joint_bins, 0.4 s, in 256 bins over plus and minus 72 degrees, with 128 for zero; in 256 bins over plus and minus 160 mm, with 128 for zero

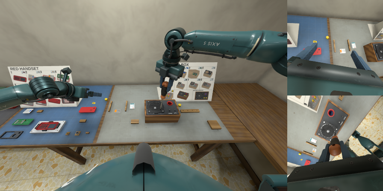R joints 108 28 -101 90 -73 87 106, 484 -106 279, -1 2 -100, -72 -70 0, 31. L joints 84 77 -93 120 -122 46 42, 509 297 217, 67 -19 -71, -25 -97 3, 110. Torso joints 439. Base. Head 0 43. Camera 112 0 570, 73 0 -68, 0 -100 0

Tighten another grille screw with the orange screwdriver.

123 121 135 123 124 133 59 50 128 128 128 128 128 128 128 255 128 128 128 128 128 128
